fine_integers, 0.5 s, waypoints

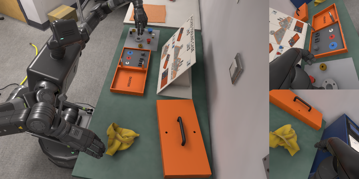R 389 -403 149, 0 0 -100, 100 0 0, 96, tips 15 -12 123, 21 106 124, 4 106 125, -13 107 122, -28 104 102. L 451 445 107, 0 0 -100, -42 91 0, 68, tips 15 -5 124, 24 -88 125, 6 -88 125, -10 -41 66, -21 -39 59. Base. Camera 614 -693 862, -10 64 -77, 99 16 0
38852,-40339,14949,-22204,-22191,12,9600,1494,-1202,12307,2112,10563,12425,394,10632,12533,-1255,10667,12163,-2816,10434,10224,45144,44513,10714,-6757,30672,-37,6788,1532,-530,12430,2387,-8835,12537,582,-8802,12531,-980,-4060,6567,-2128,-3889,5946,0,0,0

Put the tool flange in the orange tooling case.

38838,-40336,14960,-22211,-22195,3,9600,1492,-1200,12307,2112,10562,12425,393,10631,12533,-1256,10666,12164,-2816,10434,10224,44904,47395,7501,-6740,30695,30,6831,1532,-503,12429,2385,-8852,12537,584,-8784,12529,-985,-4075,6556,-2152,-3905,5920,-2,15,1
